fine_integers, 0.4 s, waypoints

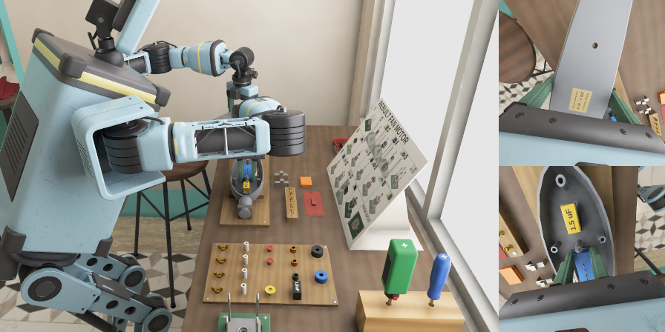R 459 -111 36, 0 -1 -100, -81 58 0, 29. L 595 122 127, 0 0 -100, 22 -98 0, 100. Base. Camera -166 -1051 716, 49 72 -49, 83 -56 0
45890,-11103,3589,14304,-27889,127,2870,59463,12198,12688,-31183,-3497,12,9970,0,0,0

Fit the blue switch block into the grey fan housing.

45893,-11119,2986,14412,-27786,-22,4370,59640,12167,12647,-31182,-3496,49,8995,20,20,4
